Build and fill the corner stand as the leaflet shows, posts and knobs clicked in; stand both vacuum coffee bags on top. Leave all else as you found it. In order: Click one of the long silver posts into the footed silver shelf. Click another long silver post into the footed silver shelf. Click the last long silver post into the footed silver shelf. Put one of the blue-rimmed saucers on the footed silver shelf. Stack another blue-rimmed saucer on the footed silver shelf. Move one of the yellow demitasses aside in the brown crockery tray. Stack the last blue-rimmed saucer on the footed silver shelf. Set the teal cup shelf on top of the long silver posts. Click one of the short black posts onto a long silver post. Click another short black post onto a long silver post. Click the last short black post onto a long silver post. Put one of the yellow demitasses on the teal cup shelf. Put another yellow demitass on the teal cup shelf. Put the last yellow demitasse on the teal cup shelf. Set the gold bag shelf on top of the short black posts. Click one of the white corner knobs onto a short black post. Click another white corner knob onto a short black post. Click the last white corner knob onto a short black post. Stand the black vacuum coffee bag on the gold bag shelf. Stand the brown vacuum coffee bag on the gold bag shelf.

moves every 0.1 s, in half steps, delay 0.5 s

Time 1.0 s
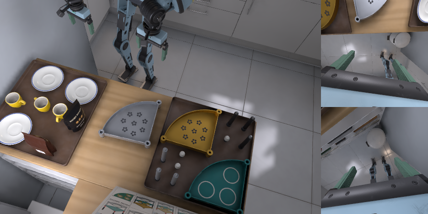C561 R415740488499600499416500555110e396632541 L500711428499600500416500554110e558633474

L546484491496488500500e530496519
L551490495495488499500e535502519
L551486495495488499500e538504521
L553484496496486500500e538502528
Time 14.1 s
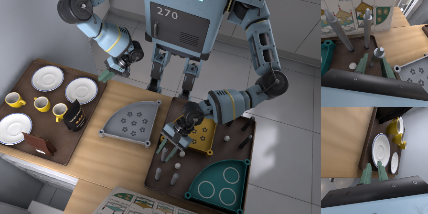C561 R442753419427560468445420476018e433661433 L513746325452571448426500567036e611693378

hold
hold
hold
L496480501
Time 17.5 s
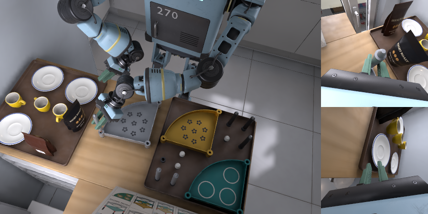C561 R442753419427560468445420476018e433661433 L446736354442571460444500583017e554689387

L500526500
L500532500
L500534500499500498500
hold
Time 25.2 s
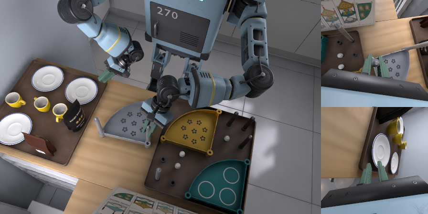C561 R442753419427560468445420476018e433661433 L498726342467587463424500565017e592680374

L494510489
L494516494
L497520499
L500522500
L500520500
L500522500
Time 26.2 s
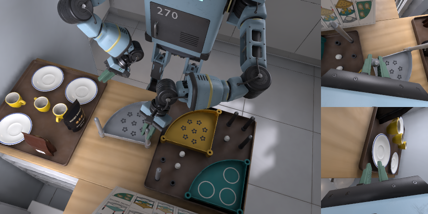C561 R442753419427560468445420476018e433661433 L497730341467586462424500565017e591683374

hold
hold
hold
L497516499
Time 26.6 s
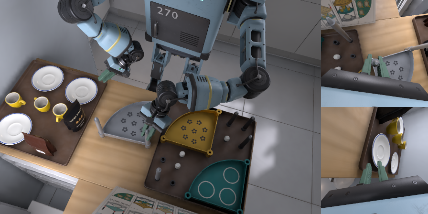C561 R442753419427560468445420476018e433661433 L496732341467586461424500565017e591684375

L497504499502500495515
L498502501
L498502501
hold
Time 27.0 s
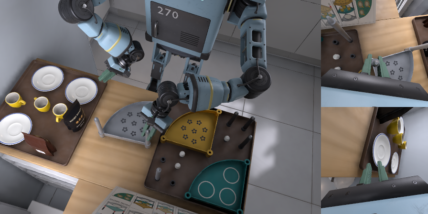C561 R443753419427560468445420476018e433661433 L497733341466586461424499565017e591685375

L503492503499500498500
L510472511
L518444521500500500504
L525426529e527458492
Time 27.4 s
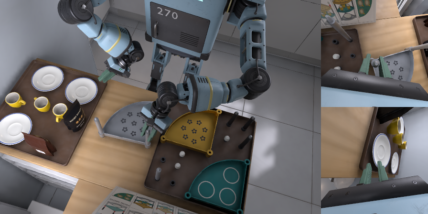C561 R442753419427560468445420476018e433661433 L497734341467586462424499565031e591685374

L529424526
L526438490500496500500
L525460451500490500500
L523492417502486499500
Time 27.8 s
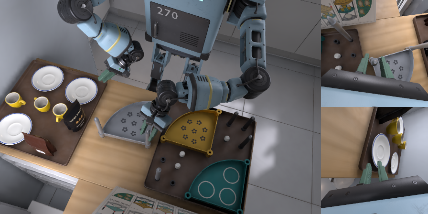C561 R442753419427560468445420476018e433661433 L497731342468587462424500565032e591683374

L521518401502486499500
L523538398500486500500
L525548404497486499500
L522548420497488499500
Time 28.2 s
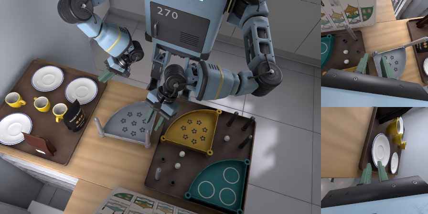C561 R442752419427560468445420476018e433661433 L503715345468586461424500564036e597676373

L518540438500492500500e485510501
L511522466500496500500e492502501
L504508488498498501500
hold
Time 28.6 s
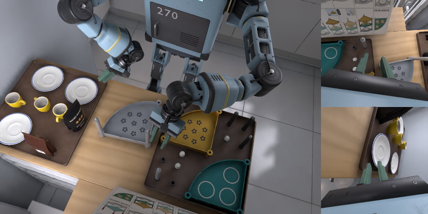C561 R442753419427560468445420476018e433661433 L508717326472587459417500556036e596676373

hold
hold
hold
hold
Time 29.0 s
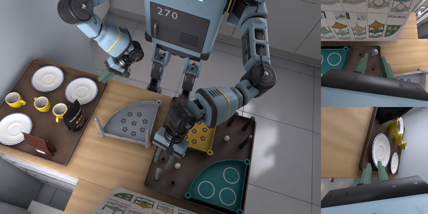C561 R442753419427560468445420476018e433661433 L512725312475587457414500551036e593679373

L495516493
L490534484
L486544479502500499500
L486540479
L489538481
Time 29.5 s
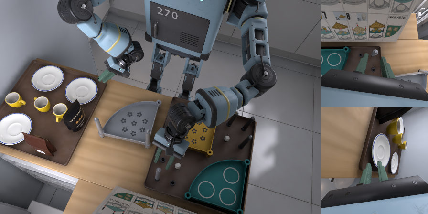C561 R442753419427560468445420476018e433661433 L512725312475586456414501551036e593679373

L490534484
L494520489
hold
L500500500
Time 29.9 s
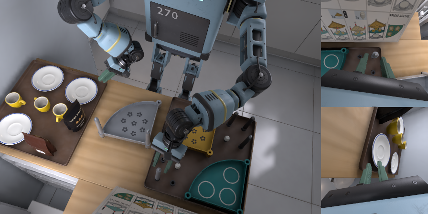C561 R442753419427560468445420476018e433661433 L510731310475587457414500551036e589681374

L499502503500500500464
L500502500
hold
hold
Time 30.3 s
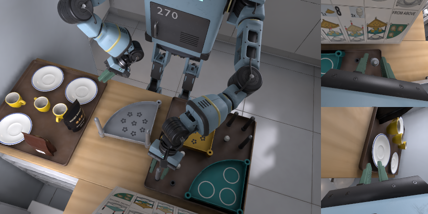C561 R442753419427560468445420476018e433661433 L508738306475587457414500550036e584684375

hold
hold
L501478502
L500460511498504501500
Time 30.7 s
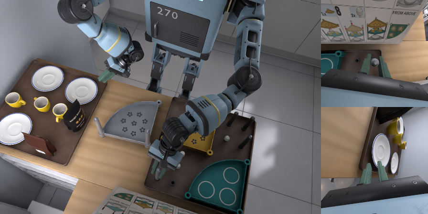C561 R442753419427560468445420476018e433661433 L508738306475587457414500550018e583684375

L499462539499512503500
L502482570501520502500e559494493
L502490593502528499500e566496495
L501490604502532499500e561498499
L500492611502532499500e556502503
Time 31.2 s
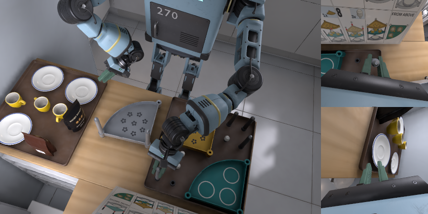C561 R442753419427560468445420476018e433661433 L508735306475587457414500551017e584684375

L500492613502532499500e549500506
L502494610502534499500e542502504
L502492610502534499500e536500504
L502494610502532499500e529500504
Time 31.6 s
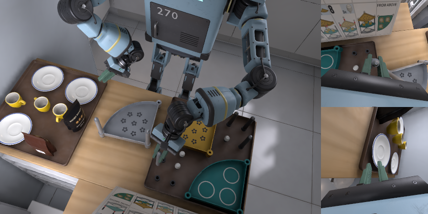C561 R442753419427560468445420476018e433661433 L508730322468586461423500564017e595682374

L500490611502534499500e523498504
L502494610502534499500e518500504
L502498610502534499500e511502502
L502498612502536499500e507502502
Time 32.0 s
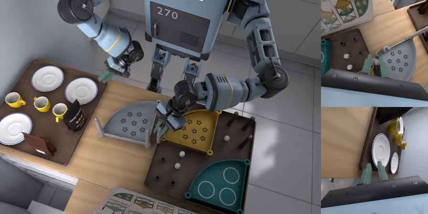C561 R442753419427560468445420476018e433661433 L508728345459586470441500581017e606682374

L503498607502536499500e502504499
L503498590500530500500e497504499
L502500570500522500500e496504499
L500498536502512499500
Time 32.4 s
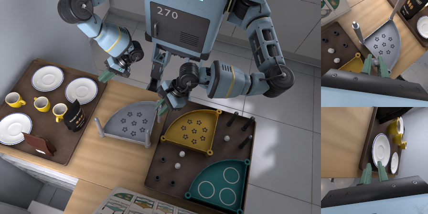C561 R442753419427560468445420476018e433661433 L509726369453586481462500592017e611682375

L500500513
hold
hold
hold
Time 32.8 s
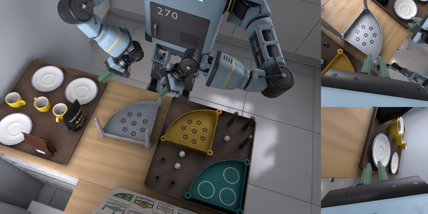C561 R442753419427560468445420476018e433661433 L509726390450586492485501599017e611683375

hold
hold
L493504498
L489510498498502501500
L491518499
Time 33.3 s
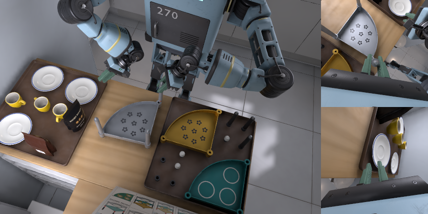C561 R442753419427560468445420476018e433661433 L509726393450587494488500599017e611683375

L496524501
L500526500
L500526500
L500526500
L500524500
